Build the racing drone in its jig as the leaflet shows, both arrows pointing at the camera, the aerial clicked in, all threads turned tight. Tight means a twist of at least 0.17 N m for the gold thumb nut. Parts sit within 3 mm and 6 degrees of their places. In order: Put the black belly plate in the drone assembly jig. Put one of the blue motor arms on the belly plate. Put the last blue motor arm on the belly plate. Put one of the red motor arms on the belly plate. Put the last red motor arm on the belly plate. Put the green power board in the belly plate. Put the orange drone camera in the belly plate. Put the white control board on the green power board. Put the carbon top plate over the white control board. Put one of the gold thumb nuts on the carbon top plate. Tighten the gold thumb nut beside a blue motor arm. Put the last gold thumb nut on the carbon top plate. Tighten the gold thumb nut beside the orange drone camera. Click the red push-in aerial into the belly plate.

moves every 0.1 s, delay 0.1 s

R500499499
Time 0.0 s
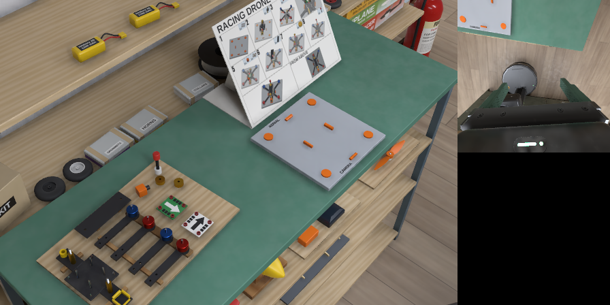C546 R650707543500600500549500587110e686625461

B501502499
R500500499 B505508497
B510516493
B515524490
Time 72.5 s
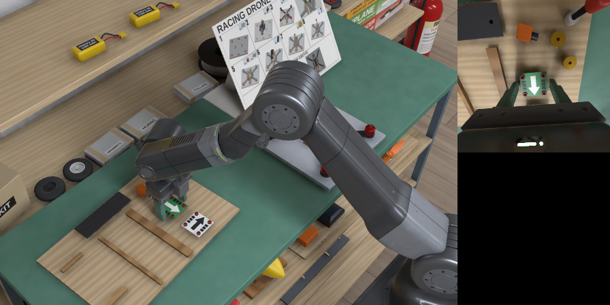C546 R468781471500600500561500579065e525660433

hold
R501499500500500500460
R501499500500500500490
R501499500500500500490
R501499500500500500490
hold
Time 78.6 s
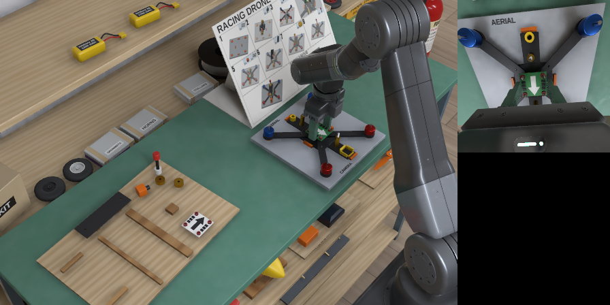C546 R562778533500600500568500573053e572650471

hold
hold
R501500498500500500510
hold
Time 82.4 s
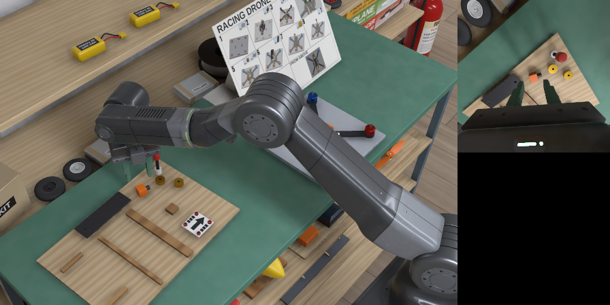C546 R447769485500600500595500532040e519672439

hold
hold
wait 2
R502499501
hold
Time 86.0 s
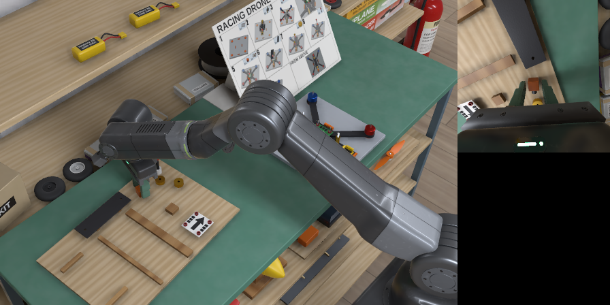C546 R448780485500600500445500583033e516676440

hold
hold
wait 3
R501486500
R502472500500501500500
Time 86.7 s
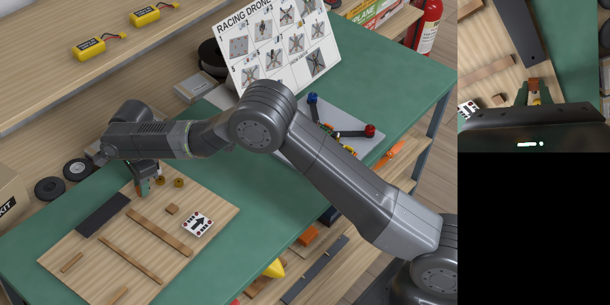C546 R448780485499600500445500583021e516676440

R508460501500504500500
R516457504500508500500
R530462508500511500500
R542473511500513500500
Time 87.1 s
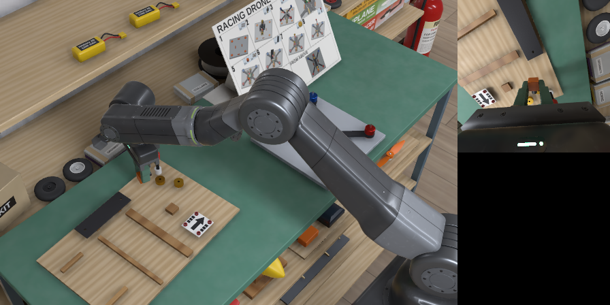C546 R451765485499600500450499587021e522667439

R549485513500514500500
R551493513500515499500
R552497513500515499500
R552499513500514500500
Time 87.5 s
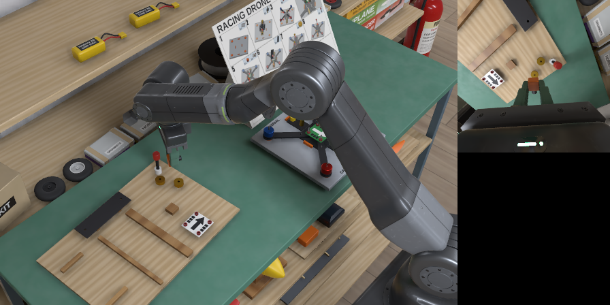C546 R471758490499600500469499595021e535654440

R553499514500514500500
R553499514500514499500
R552499513500514499500
R551499513500514500500
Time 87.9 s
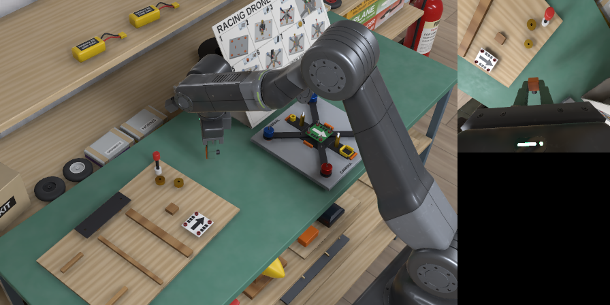C546 R493758496499600500490500600021e547645442

R552499513500514500500
R553499513500514500500
R552499513500514500500
R551499513500514499500
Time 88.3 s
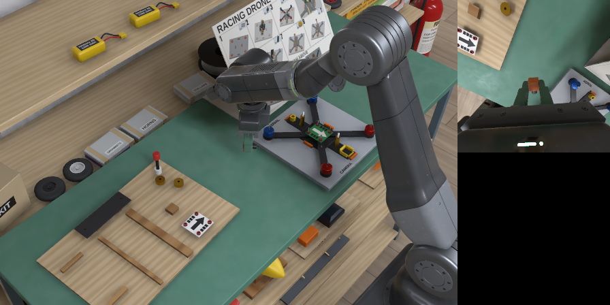C546 R516758502499600500511500599021e558640444

R551500513500514499500
R552499513500515499500
R552499513501515500500
R552499513501514500500
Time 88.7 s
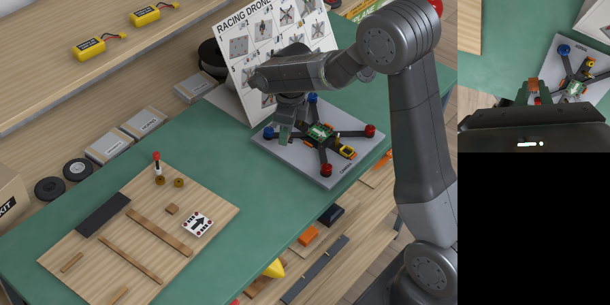C546 R538758507500600500533500594021e569636446

R552500513500514499500
R551501513500514499500
R550505513500514500500
R548510512500514500500
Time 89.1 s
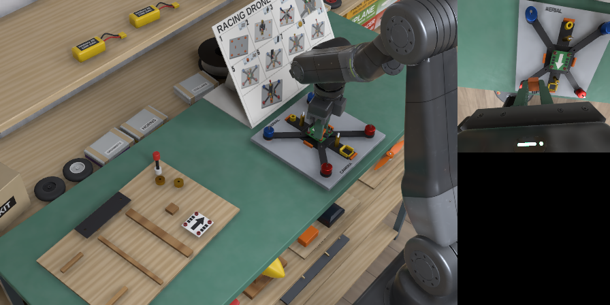C546 R561758513500600500552500585021e578635449

R539519509500512499500
R528526506501509499500
R514527503501505499500
R505523500500502500500
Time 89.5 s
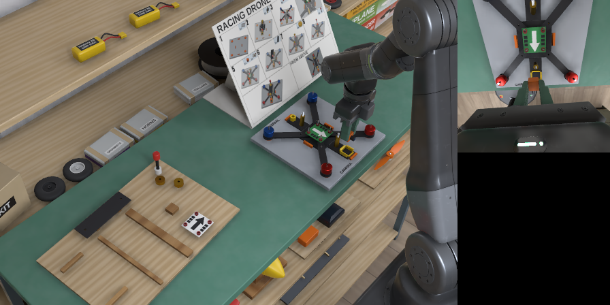C546 R578766518500600500567500575021e583637457

R500513499
hold
hold
hold
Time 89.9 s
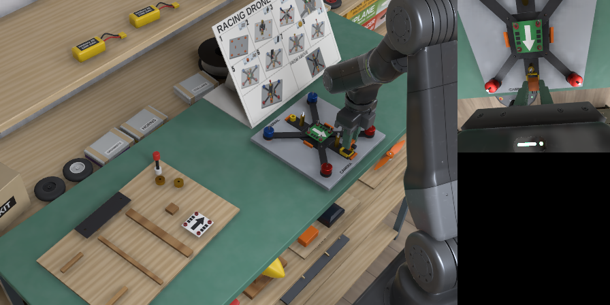C546 R579772518500600500568500573021e582640461

hold
hold
R499499498
R499499497
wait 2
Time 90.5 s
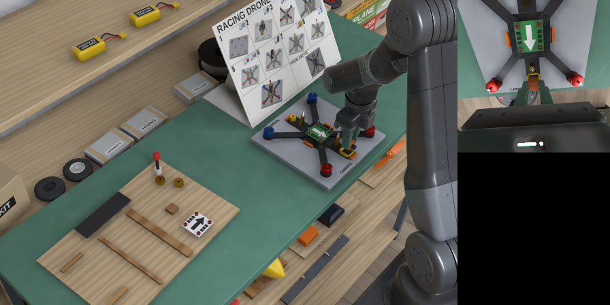C546 R579772518500600500568500573021e582640461

hold
R500501499
R500503499
R500504499
R500504499
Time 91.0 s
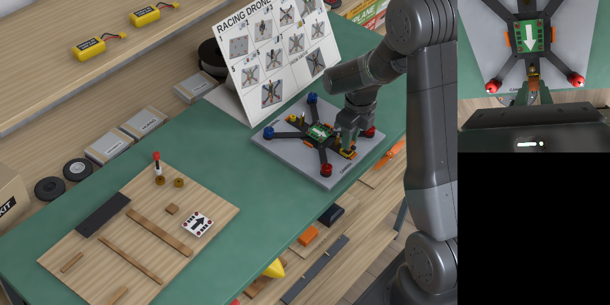C546 R579773518500600500568500573021e582640461

R500505499
R500505499
R500504499
R500504499
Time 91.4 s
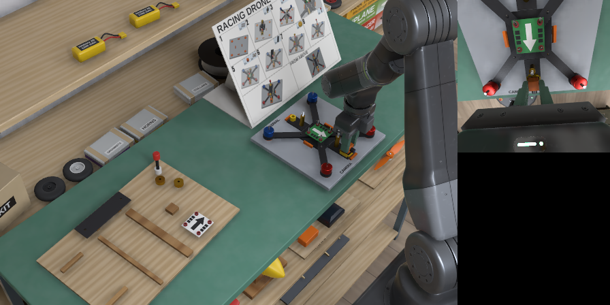C546 R579776518500600500568500573021e581642463

R500505499
R500505499
R500503499
hold
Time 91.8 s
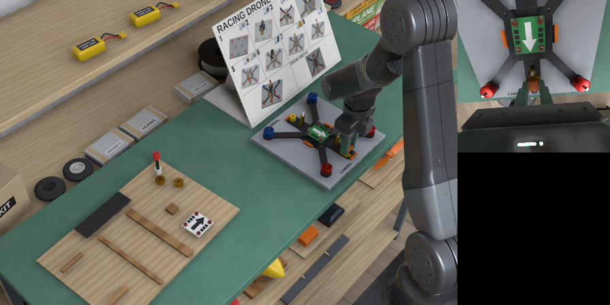C546 R578777518500600500568500573021e581643465

hold
R500499499
hold
hold
hold
R500499499500500500510
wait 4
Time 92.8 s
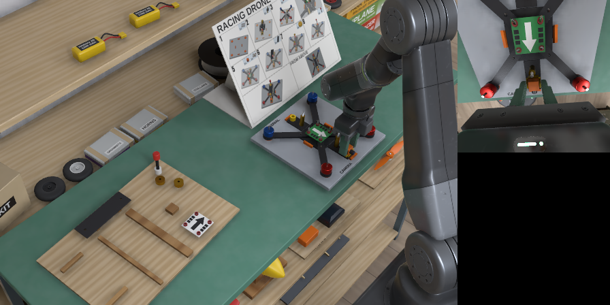C546 R578777518500600500568500573031e581643465

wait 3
R501487499
R499474497501500500506
R490464492501495500500
R479463485500489500514
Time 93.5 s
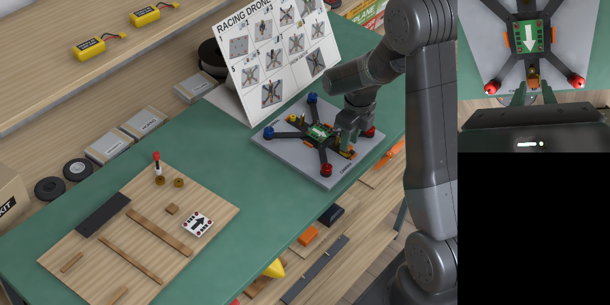C546 R578772518500600501568500573031e582640461

R464473476500482500500
R452487469500477500521
R447495466500474500500
R447499465500473500509
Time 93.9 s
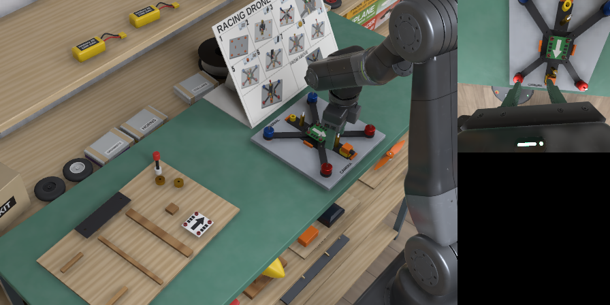C546 R564761509500600501548499588053e579634447

R447500465500473500500
R447500465499473500503
R447499465499473500500
R446500465500473501500
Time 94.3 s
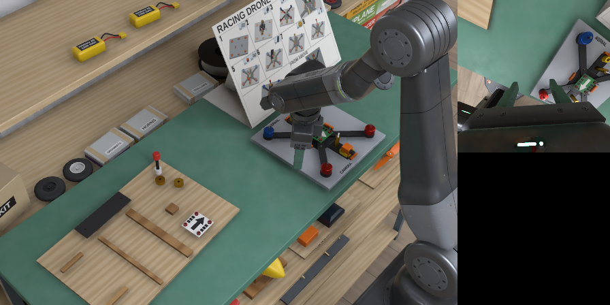C546 R540760494500600501509499600065e570633439

R446500465500473501500
R447500466499473500500
R447500466499473500500
R447500466500473501500
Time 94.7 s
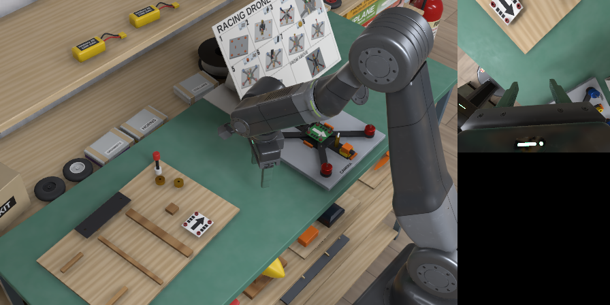C546 R517760479500600501469500595065e560635432

R447502466500473501500
R449505467499474501500
R456511472499477501500
R466517478500482501500
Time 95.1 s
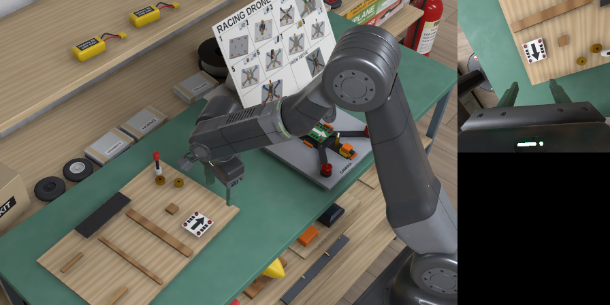C546 R494761465500600500434500575065e549639426

R480521487500489501500
R492521494500495500500
R499513499
hold
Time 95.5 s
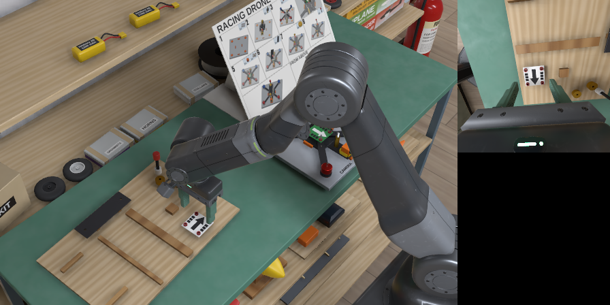C546 R484770459500600500421500562065e539645424

hold
hold
hold
hold
R502499501
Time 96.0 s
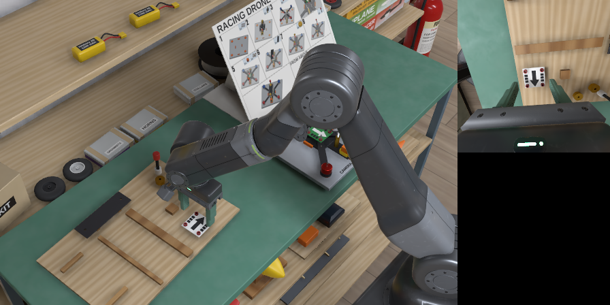C546 R484771459500600500421500562065e539646425

hold
hold
hold
R501510500
R500521500499499501500
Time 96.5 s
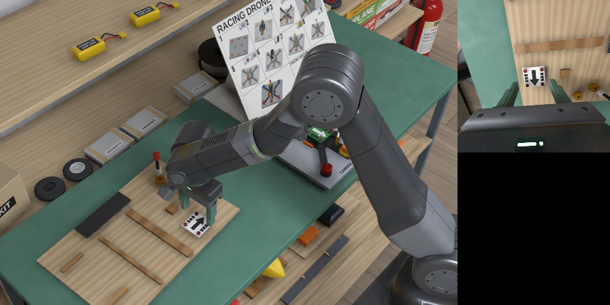C546 R484771459500600500421500562065e539646425

R500523500
R501518500
R502510500
R502503500
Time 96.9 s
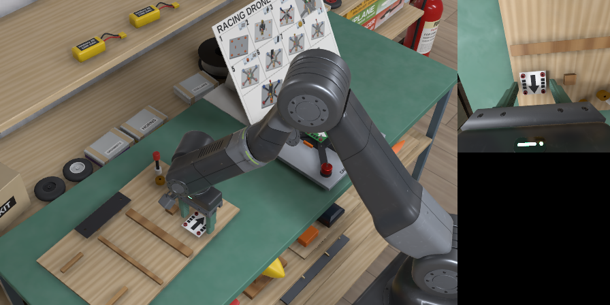C546 R483780459499600499421500561065e534650427

hold
R501499500500500500460
R501499500500500500460
R501500500500500500460
hold
R501499500
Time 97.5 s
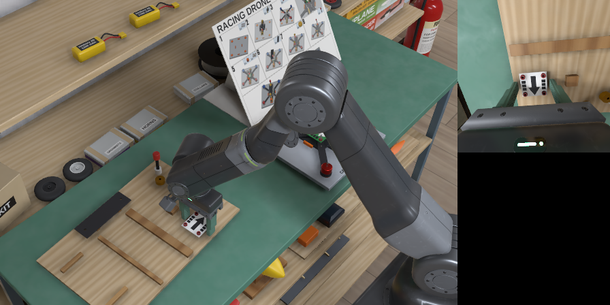C546 R484781459499600499421500561065e533651427

R501499500500500500490
R501499500500500500490
R501499500500500500490
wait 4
R501485500
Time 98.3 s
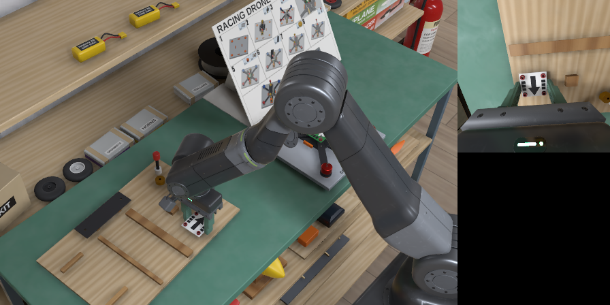C546 R484781459500600499421500561053e533651427

R502471500500501501500
R507462505500507501500
R514461512500512500500
R521468520500516499500
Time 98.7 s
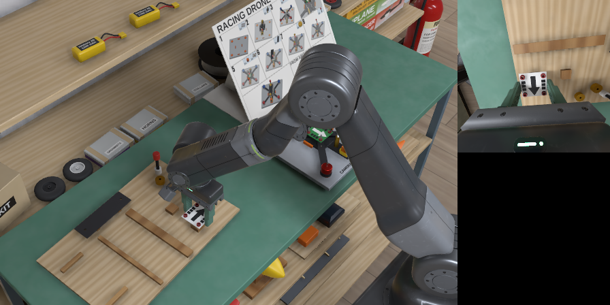C546 R484771460499600500424499564053e539645426

R528479526500518499500
R531489529500519500500
R532494530500519500500
R533497530501518500500
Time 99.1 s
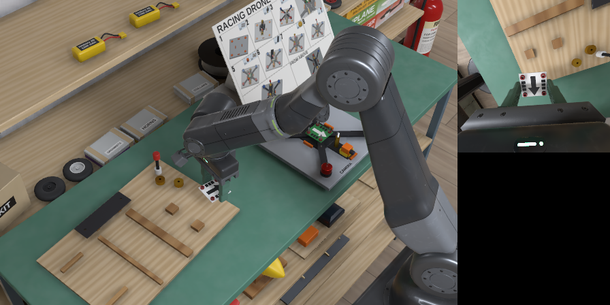C546 R495761470499600500443500582053e550639429

R533499530501518500500
R533499530500519500500
R533499530500519500500
R532499530500518500500
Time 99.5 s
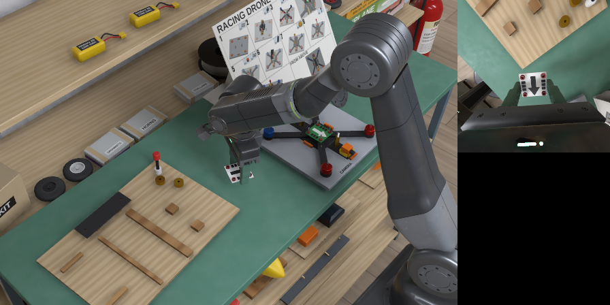C546 R509760483499600500468500595053e556638435

R532499530500518500500
R533499530501518499500
R533499530501518499500
R532500530500519500500
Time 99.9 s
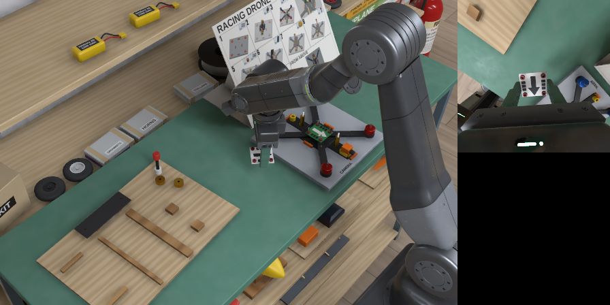C546 R523760497499600500495500600053e562637441

R532500530500519500500
R532499530500518500500
R533499529501518500500
R533499530501519500500
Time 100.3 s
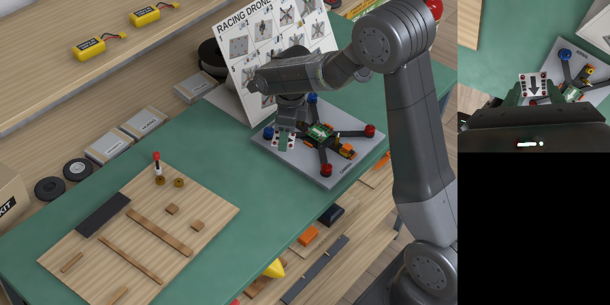C546 R537760510499600500523500597053e567638449

R532500530500519500500
R532502529500518499500
R531504529500518499500
R529509527500517500500
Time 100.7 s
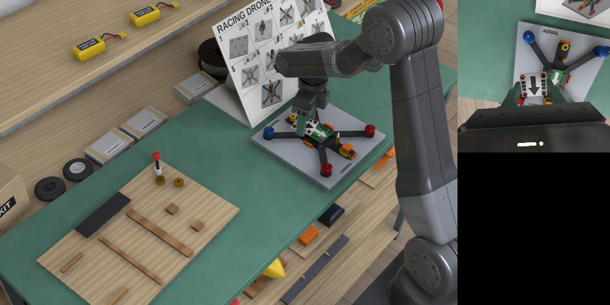C546 R551761523499600500550500587053e572640457

R526515524501515500500
R516520514501509500500
R506521504
R501513499500501500500
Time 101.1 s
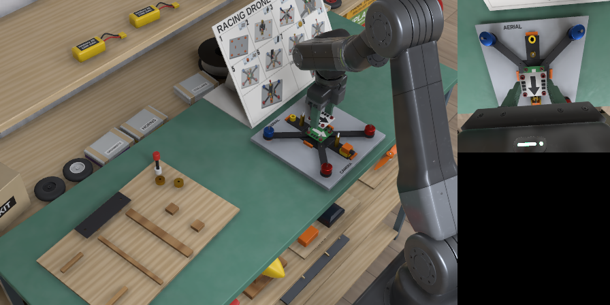C546 R562767533499600501567500574053e575645466

hold
hold
hold
R500500499
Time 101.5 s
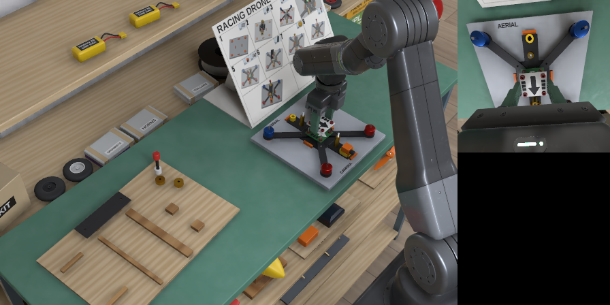C546 R562771533499600501567500574053e574647468

R500500498
R499500498
hold
hold
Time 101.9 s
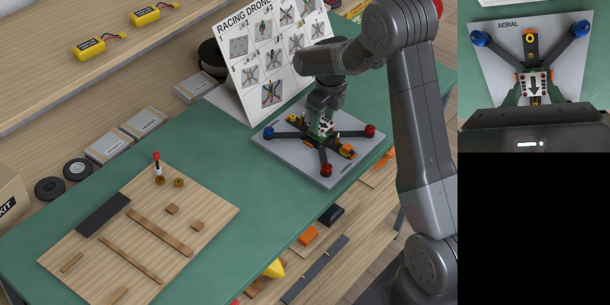C546 R562771533499600501567500574053e574647468

hold
R500500498
R500502498
R501504499
R501505499
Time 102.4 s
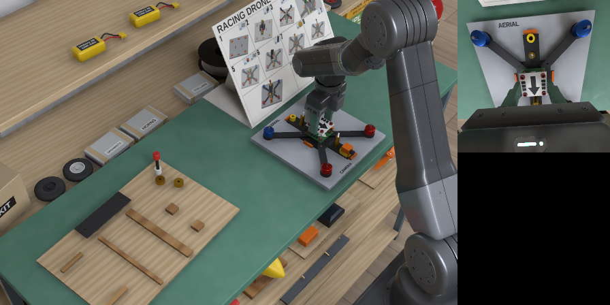C546 R562772533499600500567500574053e574647468

R500505499
R500504499
R500504499
R500504499
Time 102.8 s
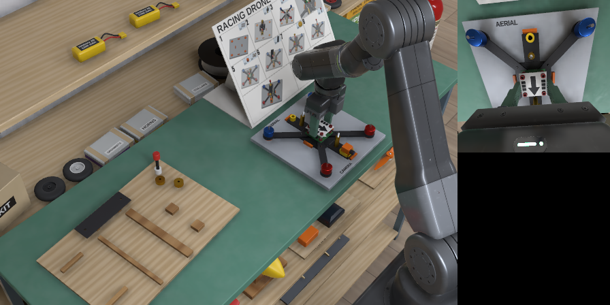C546 R562774533499600501567500574053e573648469

R500505499
R500505499
R500503499
hold
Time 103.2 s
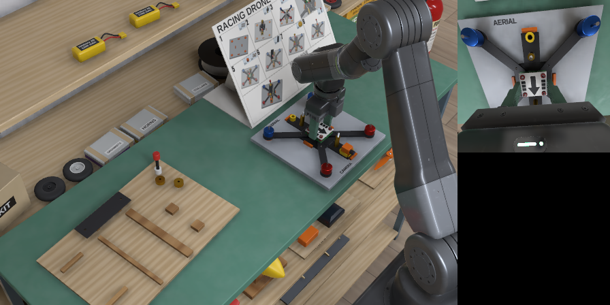C546 R562776533499600500567500574053e573650471

hold
R500500499500500500510
hold
hold
hold
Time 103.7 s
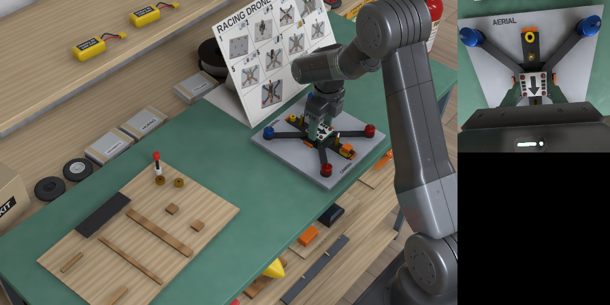C546 R562777533500600501567500574063e573650471

hold
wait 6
R500498498
hold
R501499499
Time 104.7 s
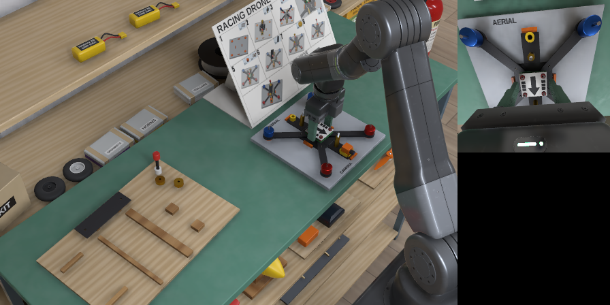C546 R562777533499600500567500574063e573650471

hold
R500497499
R500485499
R498472498500499500500
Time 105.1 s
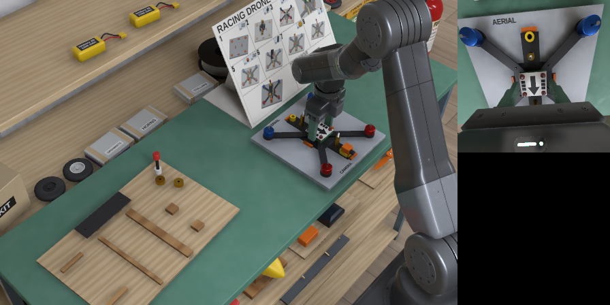C546 R562776533499600500567500574063e573650470

R489465492500496500500
R476466486500492500497
R463477480500487500500
R454489475500484500500
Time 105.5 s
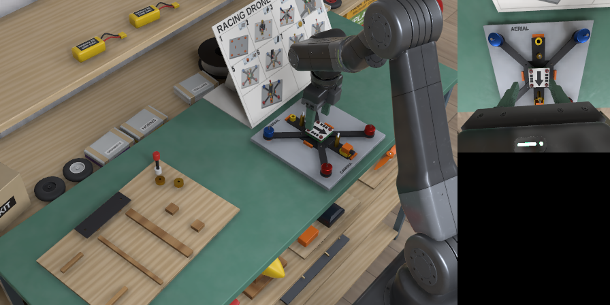C546 R557763530499600501563500578063e574643462

R450496473500483500500
R450498473500483500496
R451499474500482500500
R451499473500482500500
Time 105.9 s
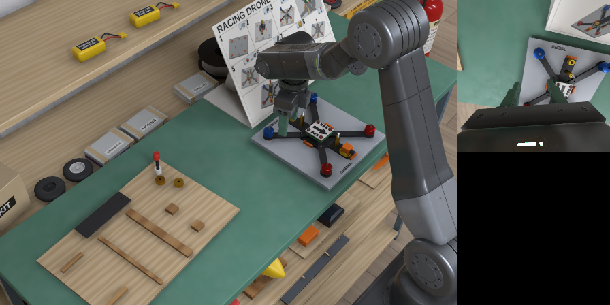C546 R536760520500600501541499591056e565642455

R450499473500483500500
R450499474500483501500
R451500474500482501500
R451499474500482500500
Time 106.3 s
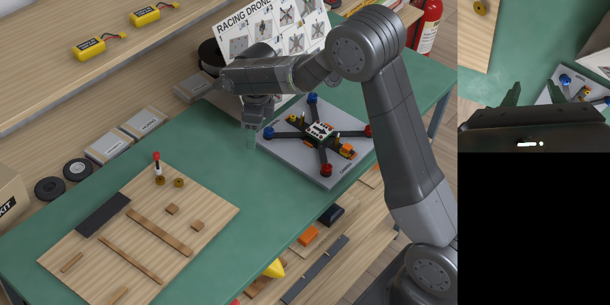C546 R514760509500600501516499599056e555644449

R451499474500483500500
R451500474499483501500
R451500474499482501500
R451500474500482500500
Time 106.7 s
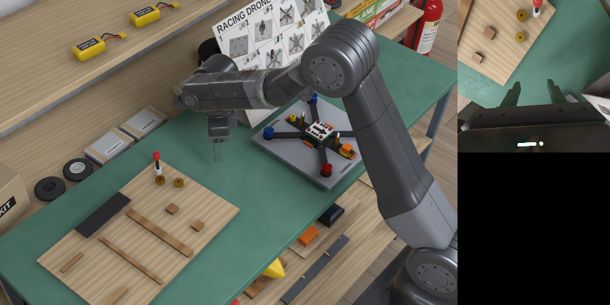C546 R492760498500600501489499599056e545648443

R451499473500483500500
R451499474500483501500
R451499474500483501500
R451499474500482500500
